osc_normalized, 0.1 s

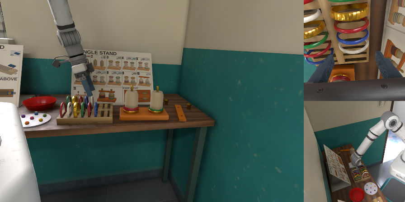R 429 400 101, 27 -15 -95, 48 88 0, 77. Base. Camera 164 -290 302, 64 70 -32, 75 -66 7

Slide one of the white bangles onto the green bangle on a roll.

[0.001, 0.000, -0.050, 0.000, 0.000, 0.000, -0.40, 0.000, 0.000, 0.000]
